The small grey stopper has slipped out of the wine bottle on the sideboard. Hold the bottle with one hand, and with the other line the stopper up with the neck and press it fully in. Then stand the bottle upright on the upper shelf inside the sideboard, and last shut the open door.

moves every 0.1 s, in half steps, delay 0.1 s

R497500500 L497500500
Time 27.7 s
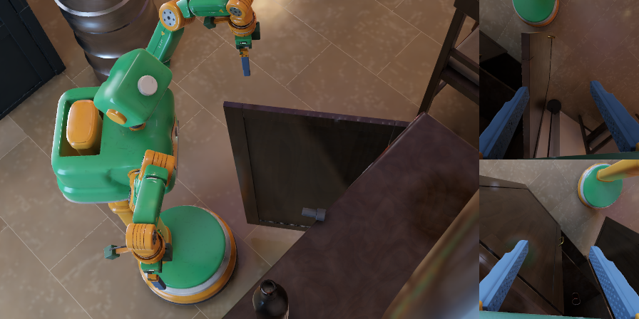C565 R432859348499600499499501600080e432820395 L481859488500600500500500600080e438825503

R497494500 L497494500
R499482502e502482501 L498482503e500482500
R498466503e500464503 L498466503e500464503
R496452502e500456500 L497454500e501456498
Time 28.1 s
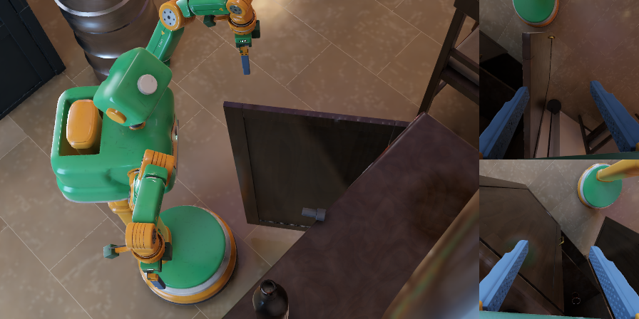C565 R432856348499600499499501600080e432818395 L481856488500600500500500600080e439823503

R496444502e499456494 L496446502e499452482
R497450500e500458497 L497450500e500452484
R498458499e500458500 L497456500e501456496
R499460502e502458501 L499460502e502458504
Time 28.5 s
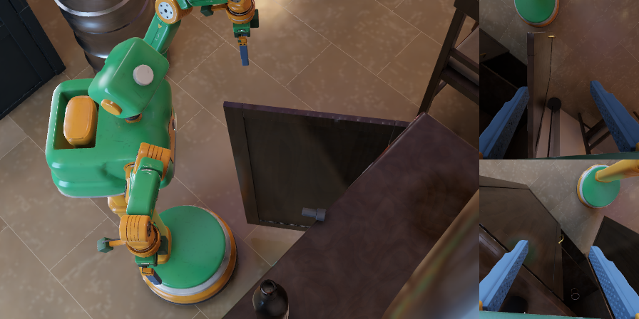C565 R432845348499600499499501600080e432809394 L481846488500600500500500600080e438813501

R498464503e503458505 L499466502e505464514
R498476503e505464507 L498478503e502470517
hold
hold
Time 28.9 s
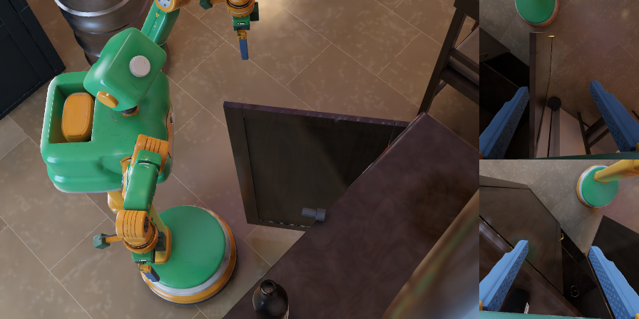C565 R432839348499600499499501600080e432800395 L481839488500600500500500600080e439805503

R497500500
hold
hold
R505502504498492499470
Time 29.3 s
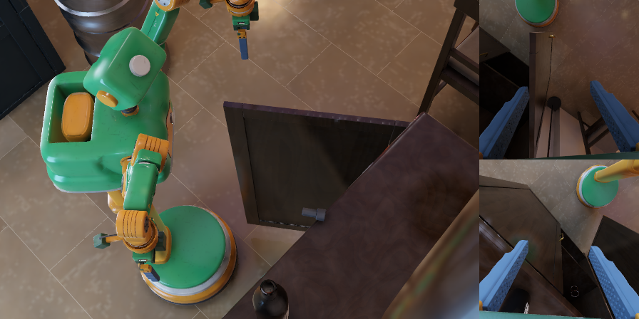C565 R432839348499600499499501600080e432800395 L481840488500600500500500600080e438805504

R514506508498484499500
R530510513498468499500
R546514519496454499500
R561518522494442498500 L499500502
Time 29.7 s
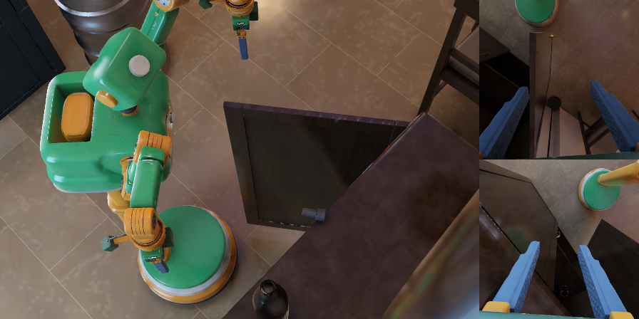C565 R437841350500600498482502598050e434800397 L481839488500600500500500600080e438805504

R567520525495434496500e504504534
R572522528494428495500e501504531
R572522528494430495500e503506528
R572522528494430495500e507506521
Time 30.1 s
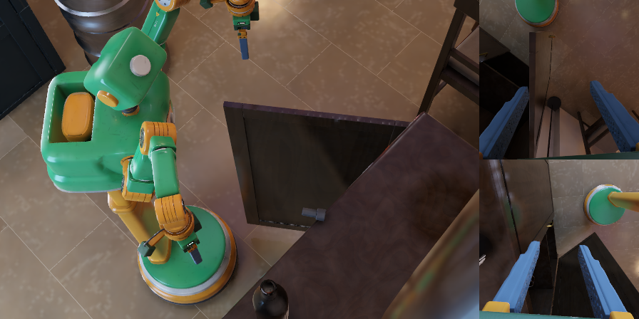C565 R452846355503600494438507578050e436801404 L481840489500600500500500600080e439805503

R573522530495430493500e506504515
R575522531495428493500e507504511
R575520531495428493500
R575520531495430493500
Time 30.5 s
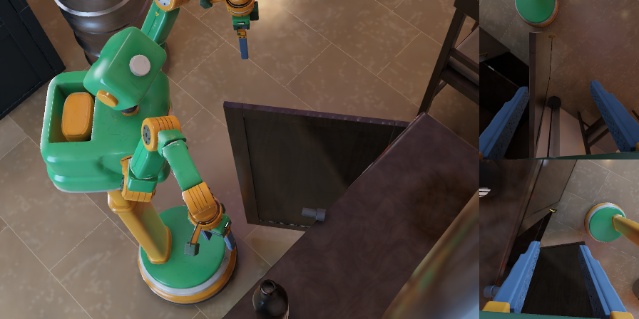C565 R468851362508599493408510537050e437803408 L481839489500600500500500600080e438805503

R573522530495430493500
R573522530493428492500
R572522531493428492500
R572522531495430491500e515506484
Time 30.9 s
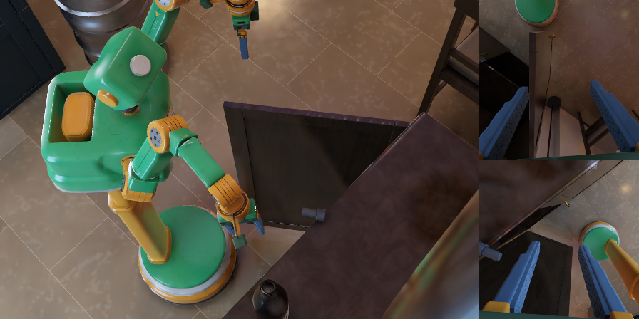C565 R484856368514599495402514486050e441804408 L481839489500600500500500600080e438805504

R571522530495430491500e521510483
R569520531495430491500e528516487
R570520534495428491500e537524488
R570522534495428491500e541528486
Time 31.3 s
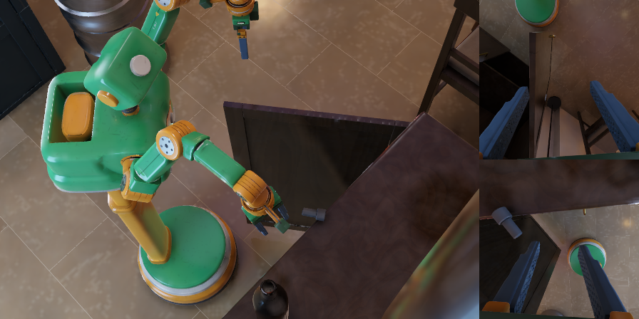C565 R499861375520598500422516439050e445807406 L481839489500600500500500600080e438805503

R567520535496430489500e542534485
R561518532497438490500e541538486
R549516528496446492500e537536486
R534510519498460493500e525528487
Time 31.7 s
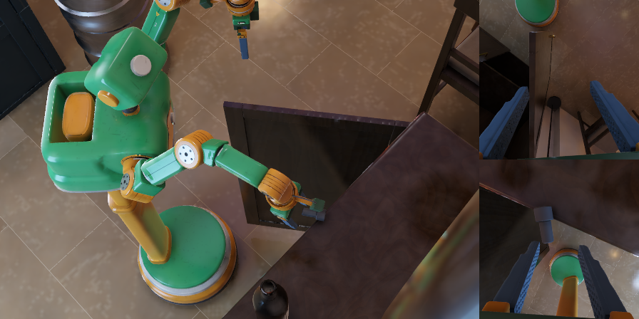C565 R513865383523597507461516409050e454814403 L481839489500600500500500600080e438805504

R519506512499476494500
R506502505
R500500503500496497500
hold
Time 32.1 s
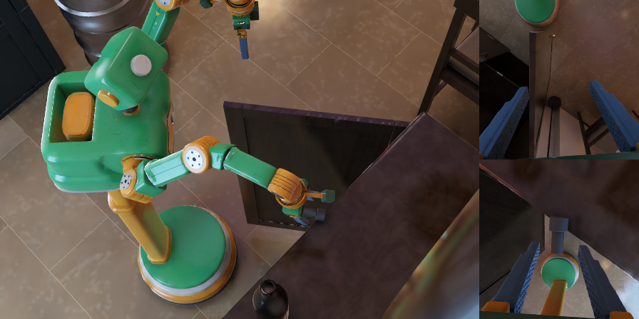C565 R518866385524597510475516404050e458818402 L481839489500600500500500600080e438805504

hold
hold
hold
R494500498
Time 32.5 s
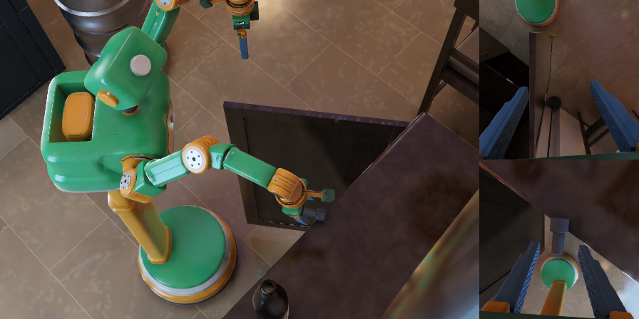C565 R518866385524596510476516404050e458818402 L481839489500600500500500600080e438805504

hold
hold
hold
R496506502 L499500494499494494480
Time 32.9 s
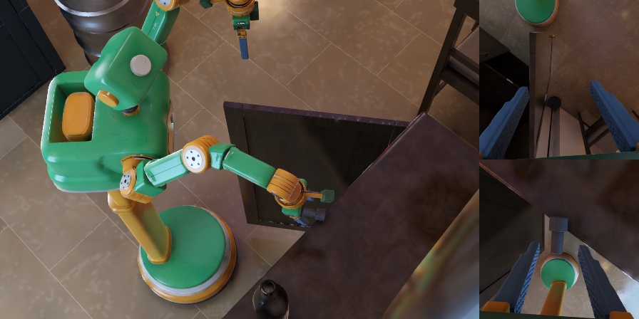C565 R517866385524596510476516404050e457817402 L481839489500600500500500600080e438805504

R498512503 L504498485500486490500
R498522506500498500500 L511494473496472482500e493498502
R499530507 L515490461493460474500e491500508
R501534508500498500500 L521488450486450469500e487498513
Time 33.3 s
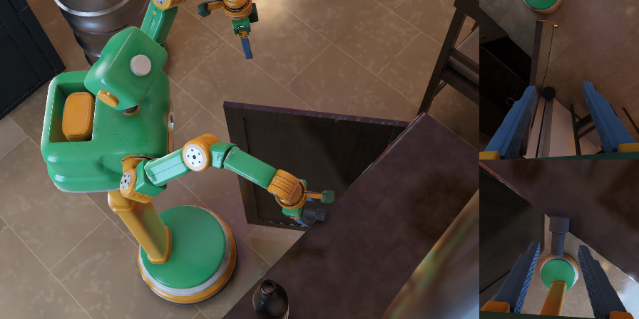C565 R518870386524596510477516404050e458818403 L483839485510600500485502599060e436804504

R500534510500498500500 L524486443479444466500e489498514
R499526507500498500500 L527484440472442465500e492502517
R499516504500498500460 L527482440463444466500e496506518
R499506502500498500460 L524482440458446470500e500508520
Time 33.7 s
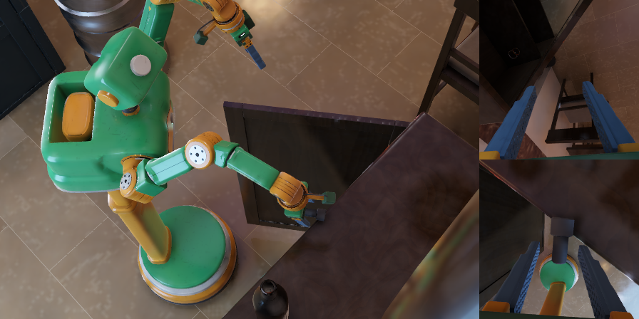C565 R518876387524597511478516404050e458820405 L489836472535593494450524583060e434804506

R499500502500500500460 L524482440453450473500e507512521
R497490500500500500475 L524480440447452474500e511514521
R499480502501498498500 L524480440442456477500e515516520
R504470508503492490500 L521480440440462483500e519518518
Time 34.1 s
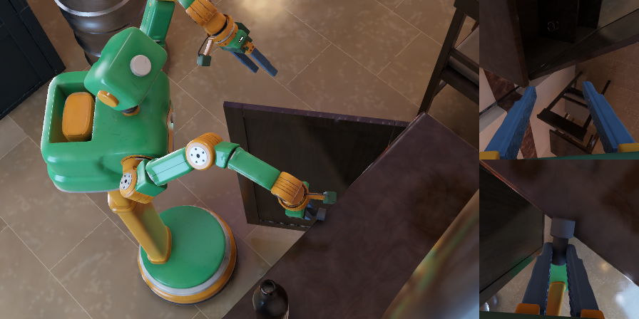C565 R519875387524597511479516404017e459820405 L494832460557580480434559546060e434805510

R512464514505486481500 L520480442436466488500e513514515
R523462523509476469500 L518480441432468490500
R528462532513468457500e482480504 L517480442429472493500e507510511
R529458538515462448500e478476506 L516480444428478497500e515514510
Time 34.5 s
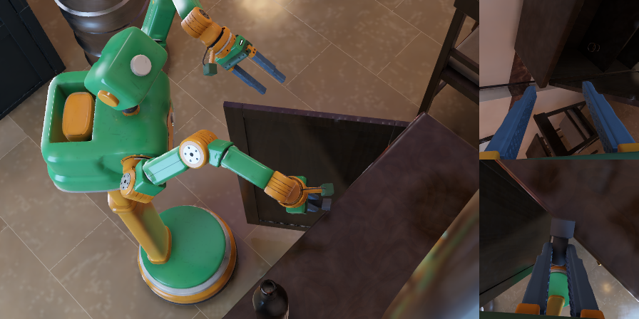C565 R523868391538590520495523403017e456816404 L499828447570561464433574497060e436808513

R525454543514460443500e477476500 L518478445428482502500e518512506
R517448544516460441500e478478496 L518480445428486504500
R507440543516462441500e484484495 L516480444427490506500
R494428541517464440500e487488495 L513480444426494510500
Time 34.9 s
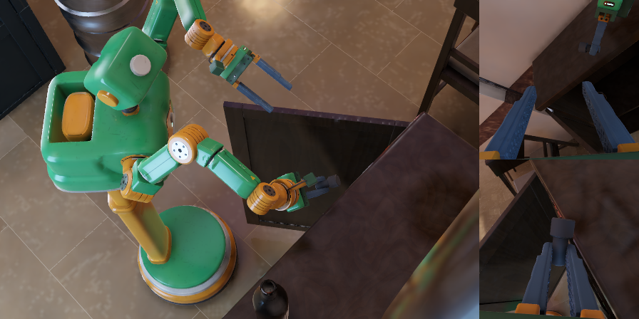C565 R528858400562566543533528410017e451811405 L503824435575540447435559452060e438809514

R480420538517466437500e486490492 L512480449426498513500
R468414534518468435500e490492490 L511480450426502516500
R459412529518472438500e489490481 L511480453430506519500
R453414521519476444500 L510482457437508519500
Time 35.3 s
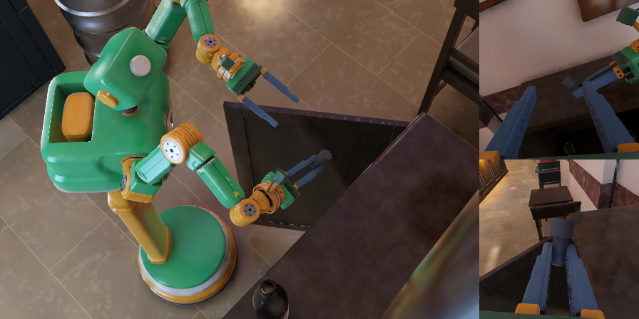C565 R522838407571523566565513425017e446807403 L506819422572513432431513429060e447815512

R453424514518480451500 L510486465446508516500
R463444509513484464500 L506490477460506512500
R472466506509490476500 L503494487474506507500
R483484505 L501496496
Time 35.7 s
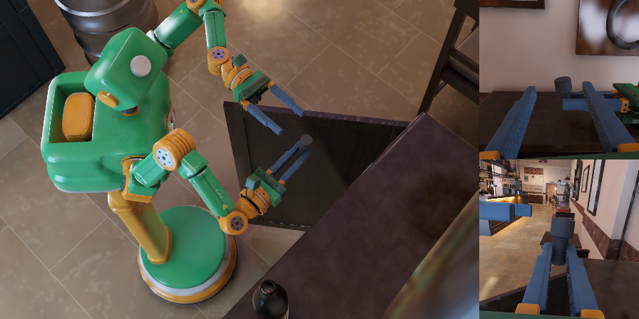C565 R516827409567498574574502433017e444805399 L508817416568500427428486432060e455823510

hold
R495498503500498500500
hold
hold
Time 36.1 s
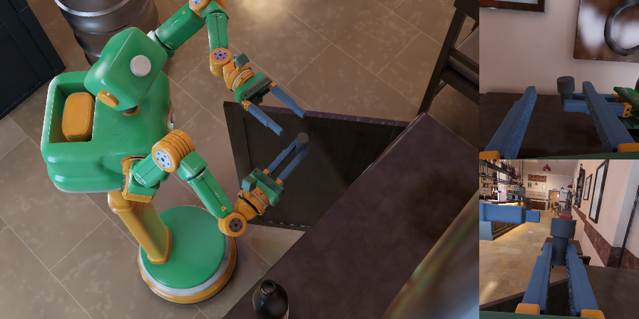C565 R514825409566495575575500434017e444805398 L508817416567498426427484434060e457825510

hold
R498500503 L494500501
R498500506
hold
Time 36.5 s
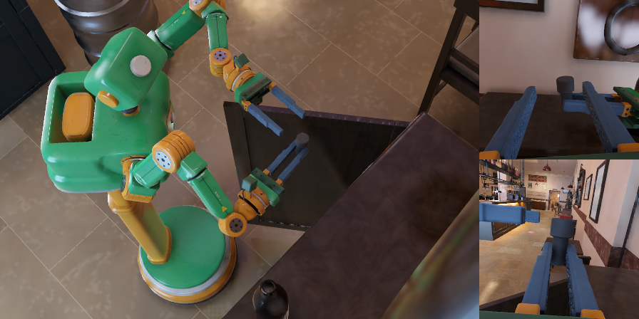C565 R514825409566495575575501434017e444805398 L508817416567499426427484434060e457825510

hold
hold
R497500500 L498500499
L503502492
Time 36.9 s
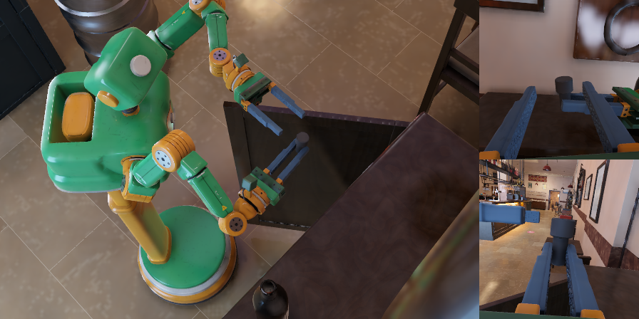C565 R515825410566495575575500434017e444805399 L508817416567499426427484434060e457825510

L510502485499500502500
L514504475500500503500
L519504469500500503500
L522504466500500503500
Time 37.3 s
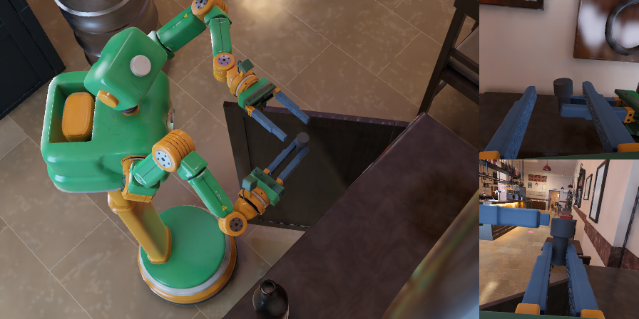C565 R515826410566495575575500434017e444805399 L511818411568500426427483434060e458825507

L520504468e508496463
L515504474
L509500482500500500500
L505500491
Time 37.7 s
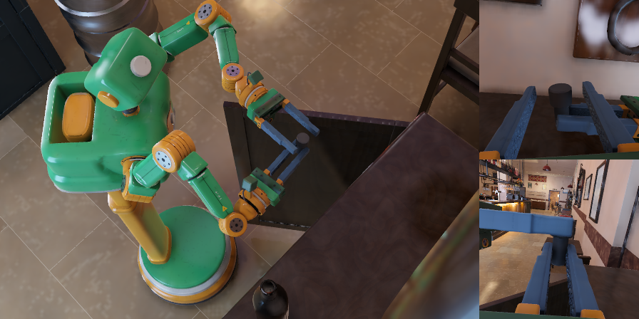C565 R515826409566495575575501434017e444805399 L516819404568501426427482433060e461825498

hold
hold
hold
L498500503499500502460
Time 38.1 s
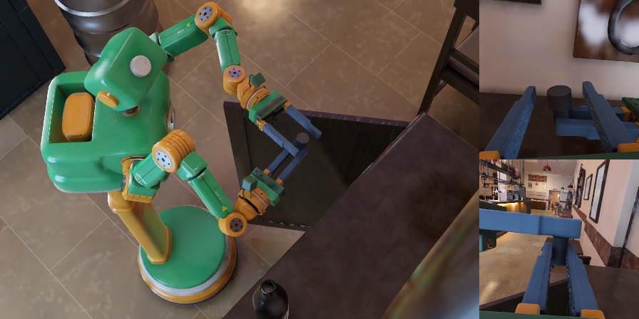C565 R515826409566495575575500434017e444805399 L516819404568501426427482433060e461825497

L497500500499500502460
L497500500500500500460
L498500503501500498472
hold
